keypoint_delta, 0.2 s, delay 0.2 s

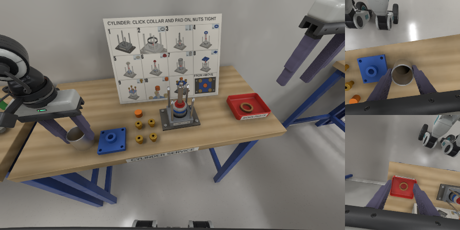R 326 225 313, 0 100 0, -98 0 -18, 62. L -290 381 228, -1 100 0, -98 -1 -19, 56. Base. Head 0 50. Camera 423, 0 77 64, 100 0 0

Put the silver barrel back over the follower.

L523455508509499502490499499 B500500500
